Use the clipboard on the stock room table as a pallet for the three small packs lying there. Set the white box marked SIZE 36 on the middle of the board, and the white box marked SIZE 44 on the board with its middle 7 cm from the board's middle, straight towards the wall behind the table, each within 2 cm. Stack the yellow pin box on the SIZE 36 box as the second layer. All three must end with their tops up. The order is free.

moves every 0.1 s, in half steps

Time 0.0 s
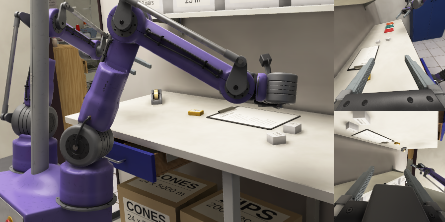C514 R558564539491525596400495492080e475506510 L470558658573531439433514427080e396503603

R500500500500500500491
R509506511498504502500
R522516527492510503500
R536526547485516504500
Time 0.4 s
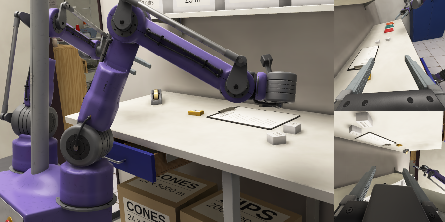C514 R561566543495529596400493497071e475506511 L470558658573531439433514427080e396503603

R548534563481522505500
R553538566479526505500
R552538564477528505500
R550538561477530507500
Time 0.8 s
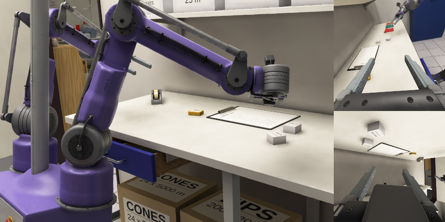C514 R571573556509542590401491514071e473505515 L470558658573531439433514427080e396503602

R548536559477530507500
R549534557475530505500
R549534555475530505500
R547536555477528507500
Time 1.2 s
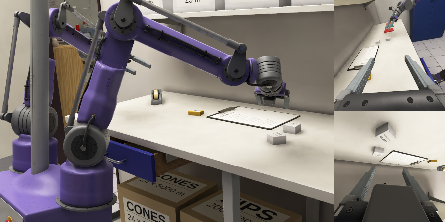C514 R583582570527560576409491540071e471505519 L470558658573531439433514427080e396503602

R547540555477528507500
R547542555477530507500
R549544555477530505500
R547546553479526505500
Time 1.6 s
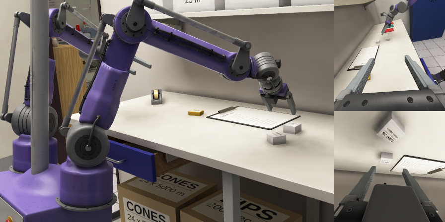C514 R593592583538573557420495559071e475507524 L470558658573531439433514427080e396503602

R544550547481524505500
R535544535483520504500
R523532523490514503500
R511518512494506501500
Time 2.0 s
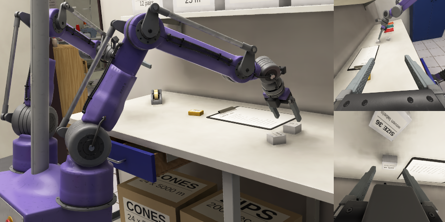C514 R600600590542579544428500569071e482513530 L470558658573531439433514427080e396503602

R504508503498502500500
hold
hold
R500502500
R507516509
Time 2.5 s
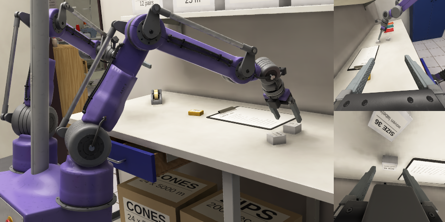C514 R600601590542579544428500570071e483513531 L470558658573531439433514427080e396503603

R516530516
R521538521
R523540523
R518532519
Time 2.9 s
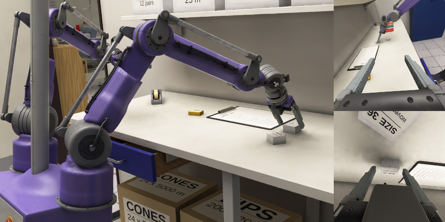C514 R604609594542579544428500570071e489518534 L470558658573531439433514427080e396503603

R511520512500500500474
R505510505
R502504500
R500502500
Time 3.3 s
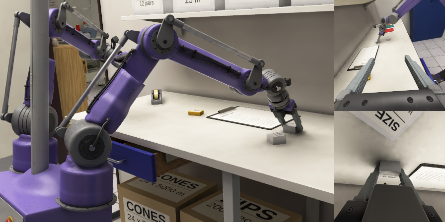C514 R606612596542579544428500570047e491521535 L470558658573531439433514427080e396503603

hold
hold
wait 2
R496476501
R489452509
